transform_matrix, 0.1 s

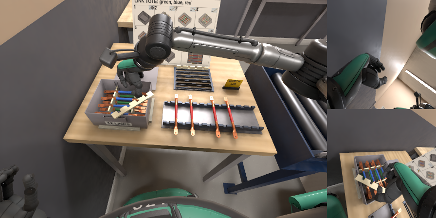R 439 35 150, -13 11 -99, 85 53 -5, 20, tips 17 22 106, 17 72 108, 7 43 74, -10 40 66, -22 39 59. L 205 245 193, 65 -45 61, -16 -87 -46, 21, tips 15 -29 124, 21 -64 126, 4 -65 125, -12 -65 122, -28 -67 110. Base. Head -10 49. Camera 114 -13 482, 58 -11 -81, -17 -99 1
right matrix: -0.512 0.849 -0.130 0.439 0.844 0.526 0.109 0.035 0.161 -0.054 -0.985 0.150; gripper: 0.020; thumb: 0.017 0.022 0.106; index: 0.017 0.072 0.108; middle: 0.007 0.043 0.074; ring: -0.010 0.040 0.066; little: -0.022 0.039 0.059
left matrix: -0.743 -0.164 0.649 0.205 -0.200 -0.871 -0.449 0.245 0.639 -0.463 0.615 0.193; gripper: 0.021; thumb: 0.015 -0.029 0.124; index: 0.021 -0.064 0.126; middle: 0.004 -0.065 0.125; ring: -0.012 -0.065 0.122; little: -0.028 -0.067 0.110
base: 0.000 0.000 0.000
head: -0.168 0.850

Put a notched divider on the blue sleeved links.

right matrix: -0.512 0.849 -0.131 0.439 0.844 0.526 0.109 0.035 0.161 -0.055 -0.985 0.150; gripper: 0.031; thumb: 0.018 0.011 0.119; index: 0.018 0.086 0.121; middle: 0.005 0.050 0.097
left matrix: -0.743 -0.164 0.649 0.205 -0.200 -0.871 -0.449 0.245 0.639 -0.463 0.614 0.193
